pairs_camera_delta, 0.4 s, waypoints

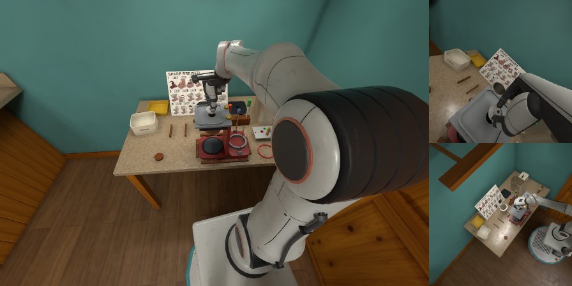R -16 -178 746, -1 65 76, -33 -72 61, 11, tips 22 44 176, 22 87 178, 9 64 89, -15 61 79, -31 60 72. Base. Camera 786, 0 -64 -77

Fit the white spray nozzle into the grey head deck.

position x=+1 y=+0 z=+1 grip=-11 thumb thumb_x=+1 thumb_y=+6 thumb_z=-1 index index_x=+1 index_y=-6 index_z=-2 middle middle_x=+0 middle_y=+0 middle_z=+1 ring ring_x=+0 ring_y=+0 ring_z=+1 little little_x=+1 little_y=+0 little_z=+0 | base forward=+0 left=+0 turn_left=+0.0
